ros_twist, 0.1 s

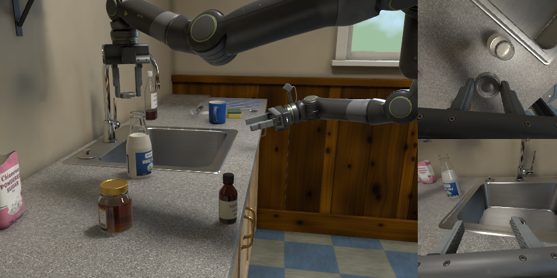R 661 64 107, 48 84 -25, 87 -50 0, 76. L 651 496 251, 0 0 -100, -21 -98 0, 42. Camera -294 897 401, 79 -55 -26, -57 -82 0

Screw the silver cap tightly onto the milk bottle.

right_twist: {linear: {x: 0.000, y: 0.000, z: 0.000}, angular: {x: 0.00, y: 0.00, z: 0.00}}
right_gripper: {position: 0.076}
left_twist: {linear: {x: 0.000, y: 0.000, z: -0.065}, angular: {x: 0.00, y: 0.00, z: 0.00}}
left_gripper: {position: 0.033}
